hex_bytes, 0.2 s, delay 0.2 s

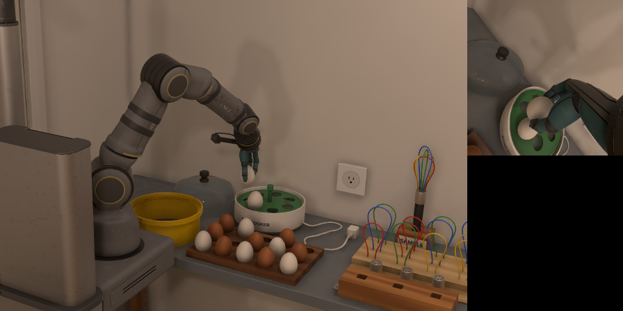R 60 712 1868, 0 100 -1, 31 1 95, 35, tips 13 14 104, 17 63 105, 3 60 105. Base. Camera 1701, 1 33 94, 100 -3 0

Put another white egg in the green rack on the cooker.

8118358A47F57F781BBF8800800800800800800800800800800800800
